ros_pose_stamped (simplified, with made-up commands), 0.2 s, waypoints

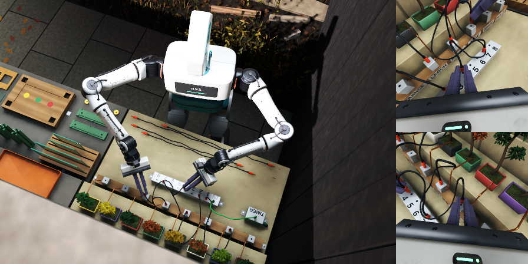R 623 -174 114, 62 33 -71, 46 -89 0, 10. L 560 20 84, 42 -56 -71, -80 -60 0, 10. Base. Camera 990 117 1793, -39 -5 -92, -15 99 2
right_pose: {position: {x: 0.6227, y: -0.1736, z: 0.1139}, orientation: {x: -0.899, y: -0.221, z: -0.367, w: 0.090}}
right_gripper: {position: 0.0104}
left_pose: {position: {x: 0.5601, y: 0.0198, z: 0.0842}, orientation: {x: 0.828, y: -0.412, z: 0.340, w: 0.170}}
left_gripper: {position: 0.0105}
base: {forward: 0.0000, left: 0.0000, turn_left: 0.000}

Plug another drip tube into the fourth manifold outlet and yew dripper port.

right_pose: {position: {x: 0.6226, y: -0.1736, z: 0.1059}, orientation: {x: -0.899, y: -0.222, z: -0.367, w: 0.090}}
right_gripper: {position: 0.0002}
left_pose: {position: {x: 0.5605, y: 0.0208, z: 0.0759}, orientation: {x: 0.829, y: -0.412, z: 0.337, w: 0.169}}
left_gripper: {position: 0.0004}
base: {forward: 0.0000, left: 0.0000, turn_left: 0.001}
